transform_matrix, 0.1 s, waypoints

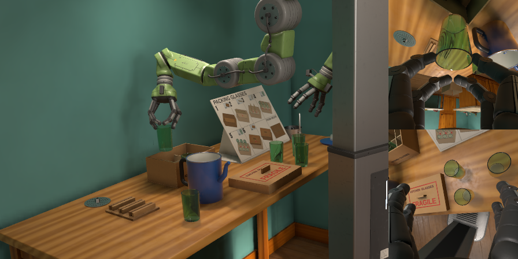R 338 -127 234, 35 43 -83, 19 -90 -39, 126, tips 18 -74 147, 18 74 147, -18 74 147, -18 -74 147. L 451 448 244, -37 31 -88, -63 -77 0, 50, tips 19 33 147, 18 -33 147, -18 -9 141, -18 9 141. Base. Camera -1169 1215 640, 85 -47 -23, -50 -87 -7
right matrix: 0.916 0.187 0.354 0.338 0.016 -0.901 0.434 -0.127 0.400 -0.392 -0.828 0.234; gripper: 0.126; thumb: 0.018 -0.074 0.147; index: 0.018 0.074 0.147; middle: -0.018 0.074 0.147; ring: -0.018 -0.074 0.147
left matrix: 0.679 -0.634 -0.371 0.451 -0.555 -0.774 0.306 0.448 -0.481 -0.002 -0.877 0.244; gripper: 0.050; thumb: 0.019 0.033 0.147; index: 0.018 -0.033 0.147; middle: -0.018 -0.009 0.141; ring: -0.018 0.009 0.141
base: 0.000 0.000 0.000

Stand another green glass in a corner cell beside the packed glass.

right matrix: 0.916 0.188 0.355 0.338 0.016 -0.900 0.435 -0.128 0.401 -0.393 -0.828 0.234
left matrix: 0.774 -0.472 -0.423 0.455 -0.414 -0.882 0.225 0.414 -0.479 0.001 -0.878 0.227; gripper: 0.036; thumb: 0.019 0.016 0.143; index: 0.018 -0.006 0.140; ring: -0.018 0.008 0.141
